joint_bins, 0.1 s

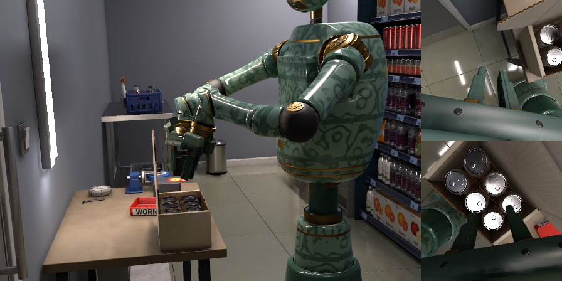R joints 64 33 -81 99 88 -91 34, 460 -109 1026, 16 14 -98, 85 -52 7, 45. L joints 55 41 -65 110 82 -102 57, 473 172 1073, 33 -8 -94, -55 -83 -12, 20. Torso joints 499. Base. Camera 651 1542 1417, -17 -97 -18, -98 18 -4

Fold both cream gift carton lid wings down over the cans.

128 141 132 131 134 131 109 90 131 125 130 118 134 131 106 27 128 128 128 128
